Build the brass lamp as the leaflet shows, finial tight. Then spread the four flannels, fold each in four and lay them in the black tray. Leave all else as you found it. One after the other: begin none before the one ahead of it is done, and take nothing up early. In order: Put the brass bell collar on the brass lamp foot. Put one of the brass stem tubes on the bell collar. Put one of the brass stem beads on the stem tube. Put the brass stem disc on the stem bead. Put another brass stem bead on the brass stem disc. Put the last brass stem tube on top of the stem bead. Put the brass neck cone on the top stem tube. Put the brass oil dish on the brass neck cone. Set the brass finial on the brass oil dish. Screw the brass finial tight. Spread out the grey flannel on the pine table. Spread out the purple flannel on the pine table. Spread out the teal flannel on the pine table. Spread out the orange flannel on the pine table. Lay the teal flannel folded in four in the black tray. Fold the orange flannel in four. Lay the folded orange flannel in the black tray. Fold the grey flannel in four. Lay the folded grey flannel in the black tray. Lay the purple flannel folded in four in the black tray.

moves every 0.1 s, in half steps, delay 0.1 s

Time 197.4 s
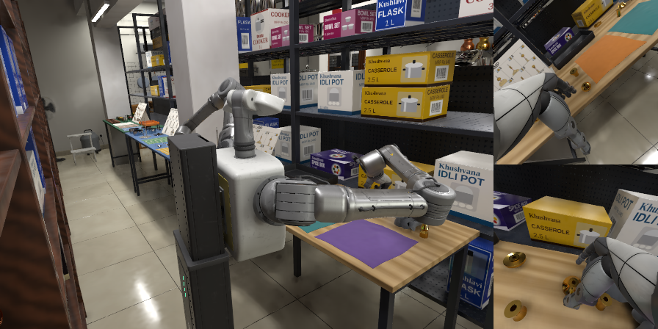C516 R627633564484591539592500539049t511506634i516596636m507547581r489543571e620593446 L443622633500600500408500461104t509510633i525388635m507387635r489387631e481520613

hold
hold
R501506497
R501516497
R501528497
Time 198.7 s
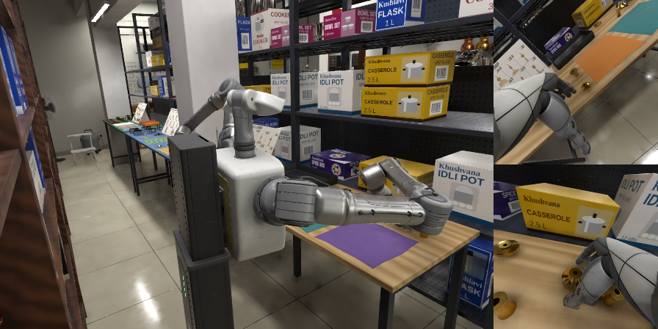C516 R628646564484591539592500539049t511506634i516596636m507547581r489543571e619600446 L443622633500600500408500461104t509510633i525388635m507387635r489387631e481520613

R499500498
Ri500499500
Rt500503500i500496500
R499500498500500500500
Ri500496500
R499500498i500496500
Ri500496500
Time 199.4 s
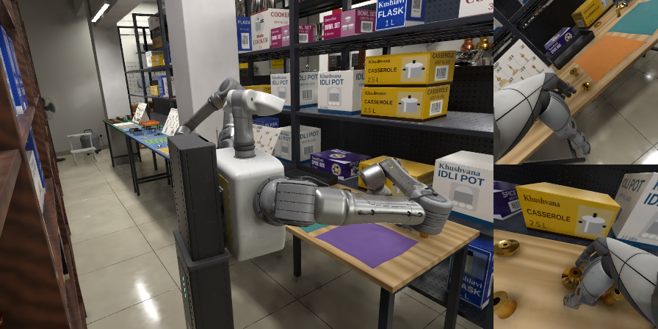C516 R628646564483591539592500539046t511507634i516592636m507547581r489543571e619600446 L443622633500600500408500461104t509510633i525388635m507387635r489387631e481520613

Rt501503500i500496500
Ri500495500
Ri500495500
Ri500500499
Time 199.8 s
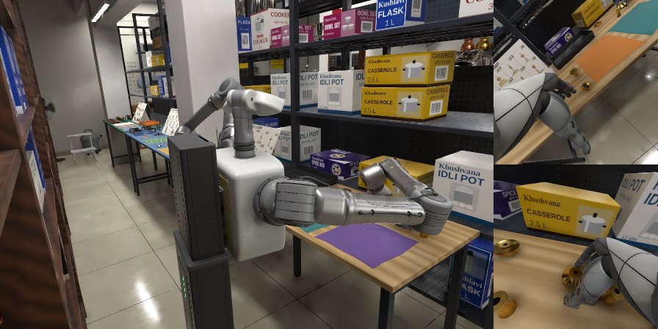C516 R628646564483591539592500539043t512508634i516587636m507547581r489543571e619600446 L443622633500600500408500461104t509510633i525388635m507387635r489387631e481520613

Rt501503500i500501500
hold
hold
Rt500503500
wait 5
Rt500499500i500499500
Rt500509500i501490499m500500498r500500499
Rt501523498i502476496m500500496r500500497
Rt503538493i504464490r500500497
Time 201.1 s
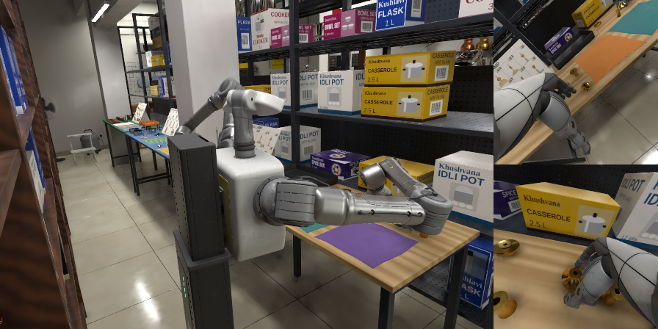C516 R628646564483591539592500539038t512511634i517584635m507547580r489543571e619600446 L443622633500600500408500461104t509510633i525388635m507387635r489387631e481520613

Rt502535491i504467489m500500497r500500497
Rt503537490i504467489m500500497r500500497
Rt502530492i503472491m500500497r500500497
Rt501528493i503470490m500500497r500500497
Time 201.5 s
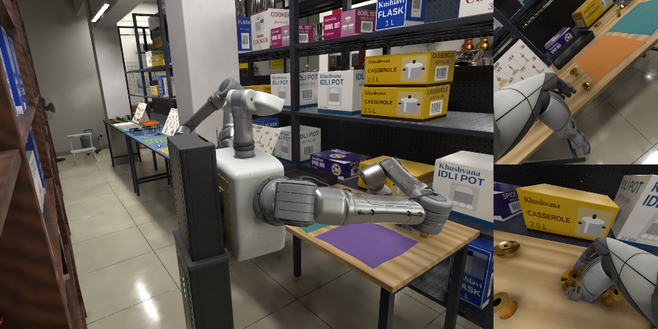C516 R628645564483591539592500539022t514523633i518576635m507547575r489544566e619599446 L443622633500600500408500461104t509510633i525388635m507387635r489387631e481520613

Rt501521495i503473492m500500497r500501497
Rt500516497i503479494m500500497
Rt499510498i502485496m500501498r500502499
Rt498504500i500490498m500501500r500501501
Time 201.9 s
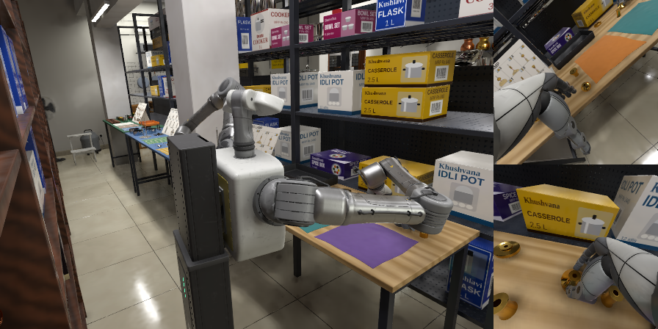C516 R628645564483590539592500539022t514523633i518576635m507547571r489544563e619599446 L443622633500600500408500461104t509510633i525388635m507387635r489387631e481520613

Rt498499500i500495499m500500502r500500502
Rt498500500i500496499m500499504r500499503
Rt498501500r500499503
Rt498502500m500500503
